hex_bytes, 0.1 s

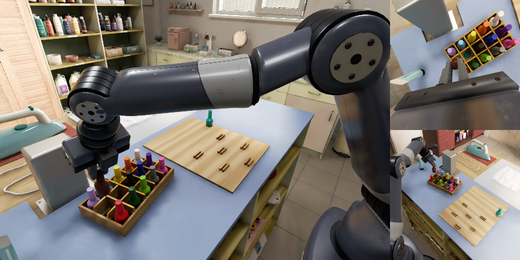R -210 328 368, -30 91 28, 69 1 73, 16. Base. Camera 492, 1 51 86, 100 -2 0

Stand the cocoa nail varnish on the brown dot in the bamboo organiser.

7ED801831800800800FF4800800800
